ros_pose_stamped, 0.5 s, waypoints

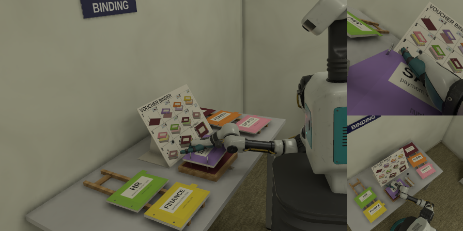R 499 -354 11, 40 5 -91, 90 -18 39, 0, tips 65 96 79, 22 44 68, 5 43 63, -12 43 59, -30 47 56. Base. Camera 254 816 696, 24 -90 -36, -97 -22 -9
pose: {position: {x: 0.4994, y: -0.3539, z: 0.0110}, orientation: {x: 0.747, y: 0.631, z: 0.173, w: 0.113}}
gripper: {position: 0.0000}
thumb: {thumb_x: 0.0648, thumb_y: 0.0962, thumb_z: 0.0786}
index: {index_x: 0.0219, index_y: 0.0442, index_z: 0.0675}
middle: {middle_x: 0.0051, middle_y: 0.0433, middle_z: 0.0630}
ring: {ring_x: -0.0118, ring_y: 0.0431, ring_z: 0.0588}
little: {little_x: -0.0296, little_y: 0.0469, little_z: 0.0556}
base: {forward: 0.0000, left: 0.0000, turn_left: 0.000}

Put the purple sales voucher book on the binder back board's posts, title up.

pose: {position: {x: 0.4989, y: -0.3541, z: 0.0114}, orientation: {x: 0.748, y: 0.631, z: 0.172, w: 0.111}}
thumb: {thumb_x: 0.0639, thumb_y: 0.0952, thumb_z: 0.0794}
index: {index_x: 0.0229, index_y: 0.0794, index_z: 0.1050}
middle: {middle_x: 0.0050, middle_y: 0.0855, middle_z: 0.1109}
ring: {ring_x: -0.0132, ring_y: 0.0742, ring_z: 0.1052}
little: {little_x: -0.0315, little_y: 0.0710, little_z: 0.0921}
base: {forward: -0.0001, left: -0.0001, turn_left: 0.000}
